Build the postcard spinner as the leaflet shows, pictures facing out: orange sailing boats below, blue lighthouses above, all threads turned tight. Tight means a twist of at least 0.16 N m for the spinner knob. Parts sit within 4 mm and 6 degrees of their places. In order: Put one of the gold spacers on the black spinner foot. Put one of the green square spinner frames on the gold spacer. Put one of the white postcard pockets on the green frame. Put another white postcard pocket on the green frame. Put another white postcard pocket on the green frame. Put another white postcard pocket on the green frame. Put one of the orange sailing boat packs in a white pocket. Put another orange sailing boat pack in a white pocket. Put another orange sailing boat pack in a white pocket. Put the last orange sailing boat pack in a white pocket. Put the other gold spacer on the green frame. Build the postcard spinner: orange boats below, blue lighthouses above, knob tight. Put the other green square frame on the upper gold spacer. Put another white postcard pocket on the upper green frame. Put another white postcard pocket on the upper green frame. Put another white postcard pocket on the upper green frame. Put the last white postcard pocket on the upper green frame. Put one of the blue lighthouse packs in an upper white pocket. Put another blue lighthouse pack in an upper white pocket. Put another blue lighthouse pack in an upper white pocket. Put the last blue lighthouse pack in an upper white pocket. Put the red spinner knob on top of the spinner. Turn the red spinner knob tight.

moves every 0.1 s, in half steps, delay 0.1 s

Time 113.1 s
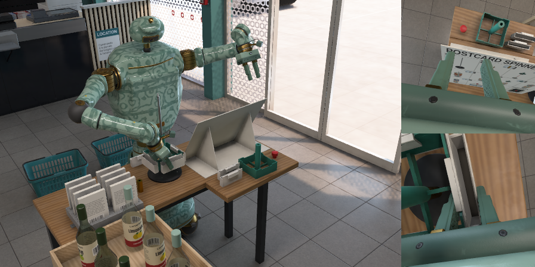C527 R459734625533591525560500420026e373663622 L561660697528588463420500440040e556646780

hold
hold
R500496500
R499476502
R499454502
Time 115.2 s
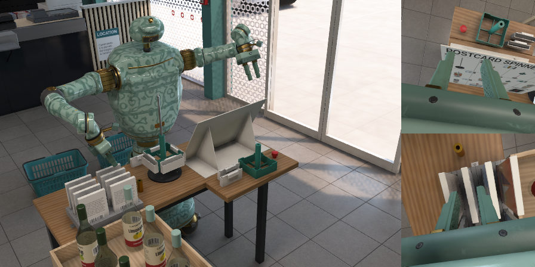C527 R408707588530592523560500420027e345652630 L560660697528588463420500440040e556646780

R499500502499500502500
R499500502
hold
R500502500
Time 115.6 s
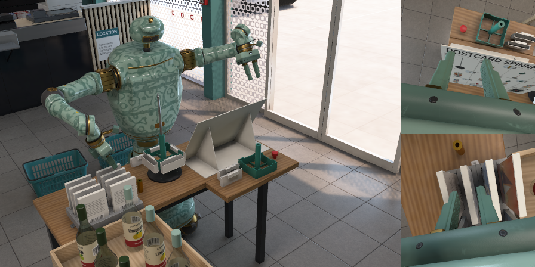C527 R408709588529593523561500421027e346652630 L560660697528588462420500440040e556646780

R501518503
R502536505
R500546504
R501550503
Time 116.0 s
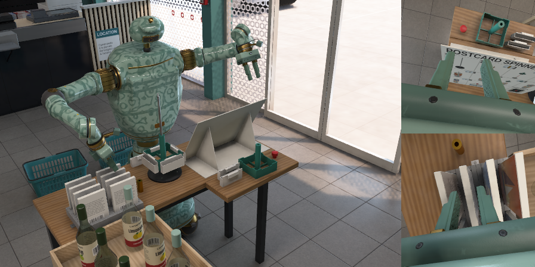C527 R408713589529593523561500421027e346653630 L560660697528588462420500440040e556646780

R501548503
R499542502
R498526499
hold
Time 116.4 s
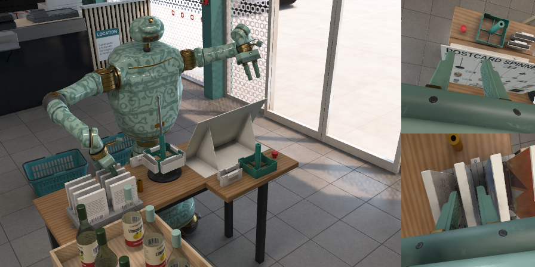C527 R409723589529593523561501421027e346657629 L560660697528588463420500440040e556646780

hold
R499498502499500497493
R499498502
R500498500500502500493
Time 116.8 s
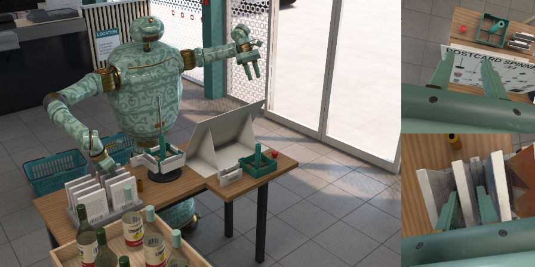C527 R408724589530593523561500421019e346657630 L561660697528588462420500440040e556646780

R500498500
R500498500500500500496
hold
hold
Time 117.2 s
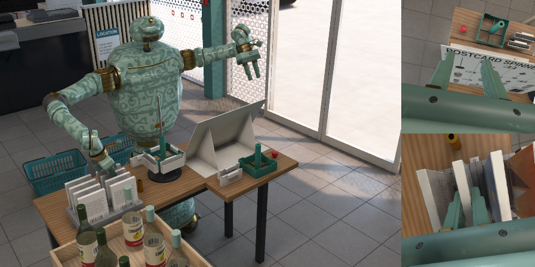C527 R408724589530593523560500420012e346657630 L560660697528588463420500440040e556646780

hold
R499478502
R499454502
R500438500
R502432501
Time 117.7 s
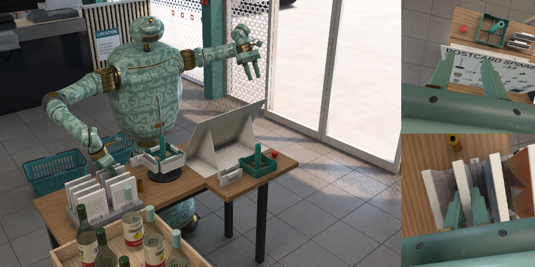C527 R408720589530593523560500420012e345656630 L560660697528588463420500440040e556646780

R508424506500506500500
R517414512500512500500
R527400517500520500500
R534388522500526500500e501462503 Le502500501
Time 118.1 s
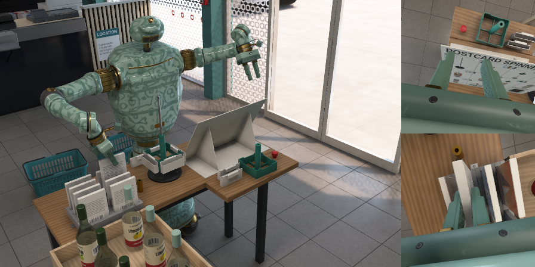C527 R410704590531593521557499418012e344652631 L560660697528588463420500440040e556646780

R539376525500528500500
R542372528500528500500
R543372531500530500500
R544376533498530499500
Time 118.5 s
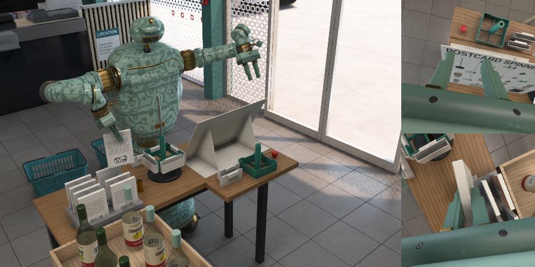C527 R418679595534593514539500408012e346643631 L560660697528588463420500440040e556646780

R546376539498532499500
R548378544501532498500
R549380551501530498500
R551384556498530499500
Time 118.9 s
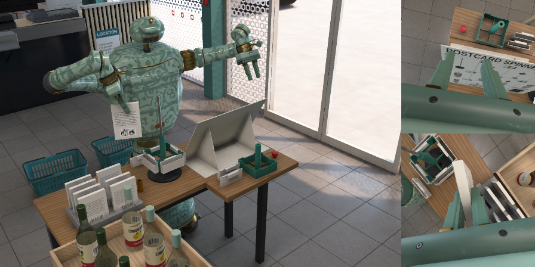C527 R428653602537593506517499401012e352633631 L560660697528588463420500440040e556646780

R554394564498530499500e545432516
R555400576498530499500
R557416588500528500500
R559430597501526498500
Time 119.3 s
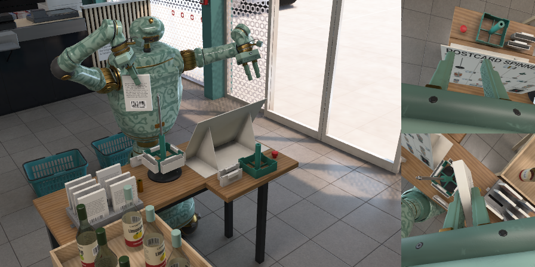C527 R439630616537593497495499400012e362619635 L560660697528588463420500440040e556646780

R558452608499522497500
R558474614498522499500
R559504617500524500500
R558534608501528498500
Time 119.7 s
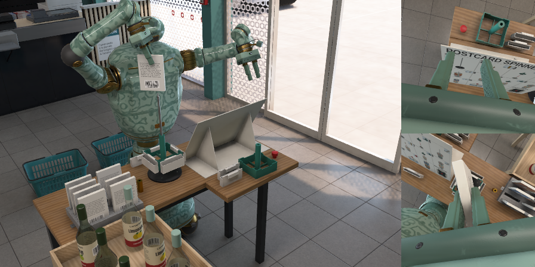C527 R452619638536593490477498403012e373608639 L560660697528588463420500440040e556646780

R553572586501534498500
R545602560500538500500
R533622533502538501500
R524632511503536499500
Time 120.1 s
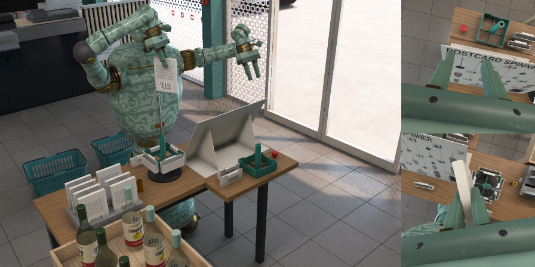C527 R463632656532593480454497411012e385608639 L561660697528588463420500440040e556646780

R516636494501534498500
R511636485500532500500
R508632482500530500500
R507624481500528500500
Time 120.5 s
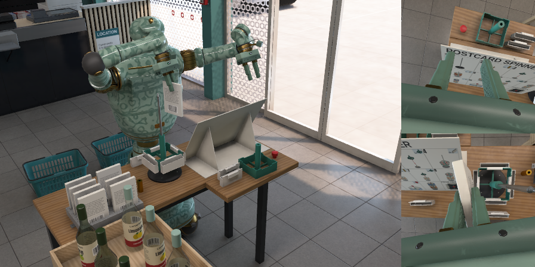C527 R468661656526593473433498426012e393618632 L560660697528588463420500440040e556646780

R503610484500522500500
R501596489500518500500
R501576494
R501556498500504500500
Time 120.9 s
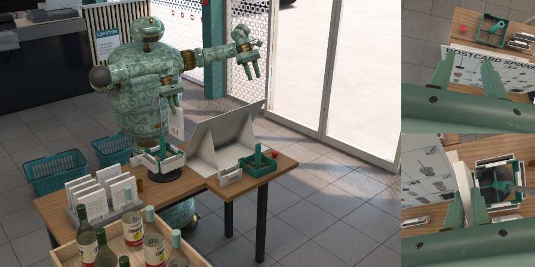C527 R469685652521593469421497438012e399630628 L561660697528588463420500440040e556646780

R500530500
hold
hold
hold
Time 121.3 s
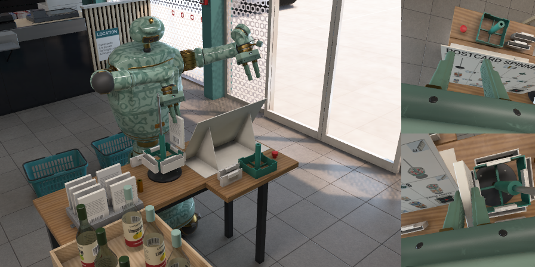C527 R469693652521593469420497440012e401635627 L561660697528588462420500440040e556646780

R496506500502500501500
R493514497
R493516497
R495516498
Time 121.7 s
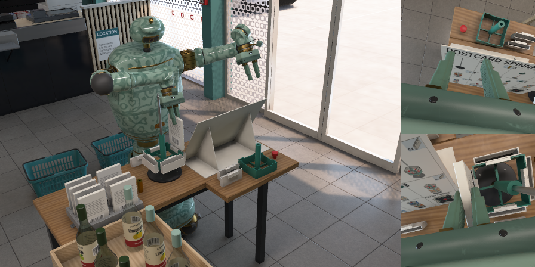C527 R468695652520593469420498440012e400636626 L561660697528588463420500440040e556646780

R498524499
R498534499
R497540501
R497540501e507514499
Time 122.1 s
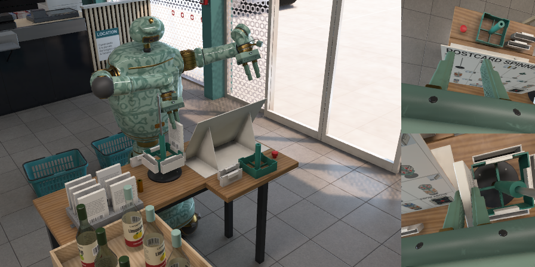C527 R468701651520593469420498440012e400639625 L561660697528588463420500440040e556646780

R499534502e507512499
R499524502
R499512502
hold
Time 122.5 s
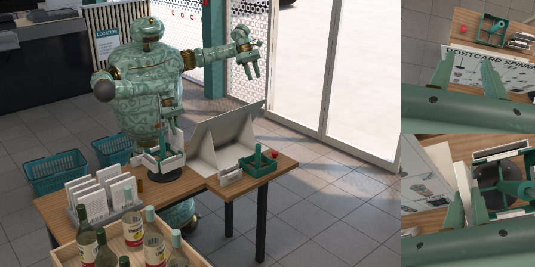C527 R468708651520593469420497440012e401642625 L561660697528588463420500440040e556646780

hold
R500500500500500500514
hold
hold
hold
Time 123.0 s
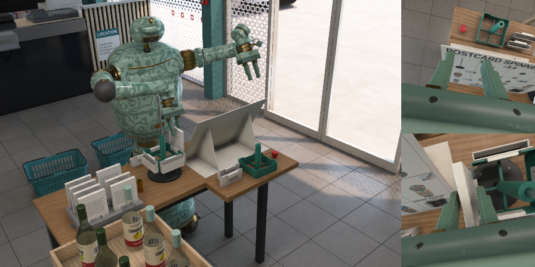C527 R468708651520593469420497440026e402643625 L561660697528588462420500440040e556646780

R499486502
R497464501
R501448498500502500500
R509442495500508500500
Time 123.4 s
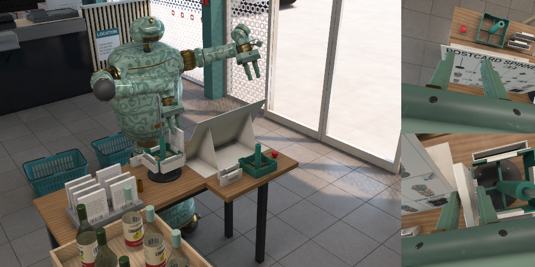C527 R468705651520593469420497440026e401641625 L561660697528588463420500440040e556646780

R529440480498528499500
R556442460496556498500
R563452445495570498500
R549464437495568498500
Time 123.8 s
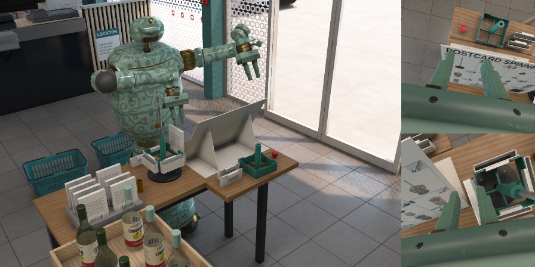C527 R474693647514593465409497458026e406634629 L560660697528588463420500440040e556646780

R513478418495562498500
R474490393495554498500
R442498381496546498500
R424504382496534498500
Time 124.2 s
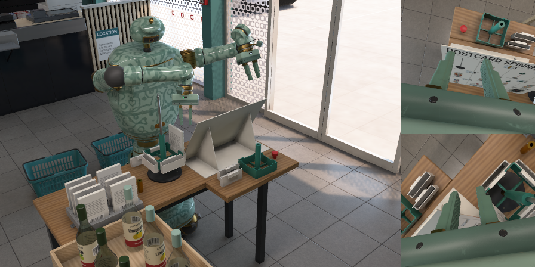C527 R478688630497591459400498502026e411631632 L561660697528588462420500440040e556646780

R414508386496526498500
R409512390497520501500
R406514393497516501500
R402514396498514499500
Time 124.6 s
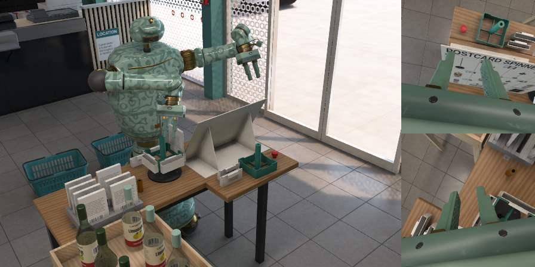C527 R461690605489591460403498524026e395633626 L560660697528588462420500440040e556646780

R401514400498514499500
R400514401497516501500
R398514405497518501500
R395514408500520500500
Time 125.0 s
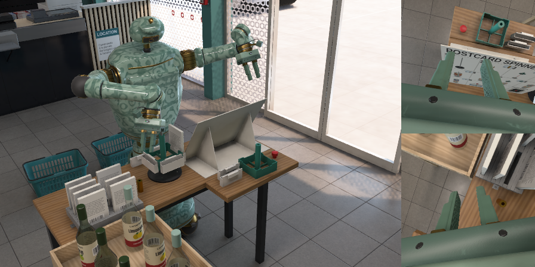C527 R440693584485591461406499534026e379637624 L560660697528588462420500440040e556646780

R390514412500522500500
R385514419500526500500
R379512433501534498500
R372510452502542496500
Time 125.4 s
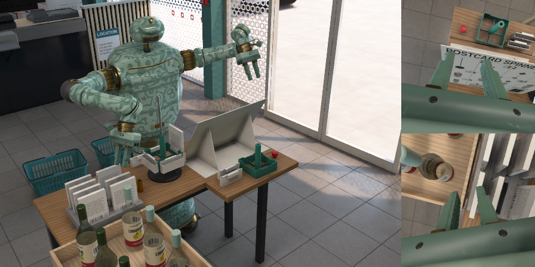C527 R417697565479591464413499549026e368642624 L560660697528588462420500440040e556646780

R373516470502546495500
R385528487502546495500
R416540497503534497500
R456546500501518498500
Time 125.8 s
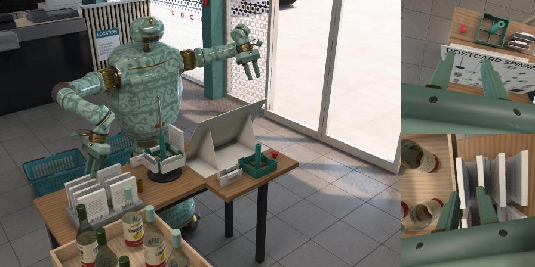C527 R391701558472593475433500574026e358646626 L560660697528588462420500440040e556646780

R487538500500506500500
R499520502
hold
hold
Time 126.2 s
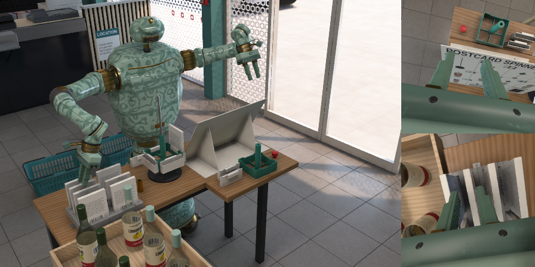C527 R385709558471593478439500580026e356649626 L561660697528588463420500440040e556646780

hold
R500516504
R499536506498502499500
R499550506
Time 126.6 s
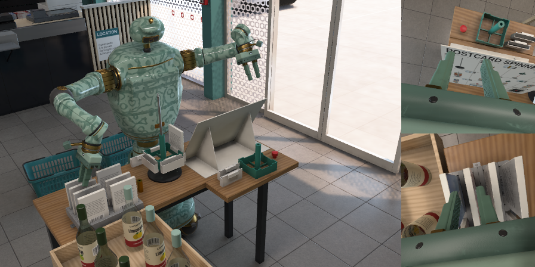C527 R385710558471593478439500579026e356650626 L560660697528588462420500440040e556646780

R501552503
R501550503
R499544502
R500526500
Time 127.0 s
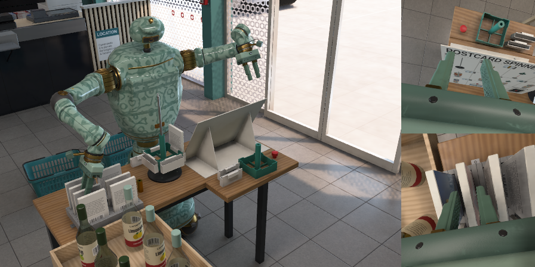C527 R385721559470593477440500580026e356655625 L560660697528588463420500440040e556646780

hold
R500500500500500500500
R499498502500500500493
hold
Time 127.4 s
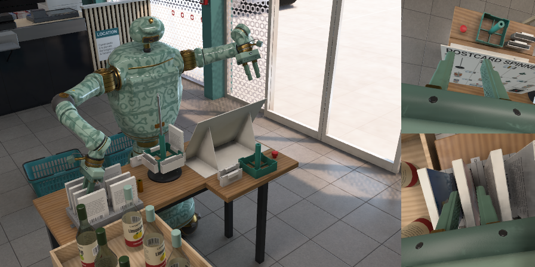C527 R385724558470593477440501580026e357656625 L560660697528588462420500440040e556646780

hold
R499500502500500500493
hold
R500498500500500500496
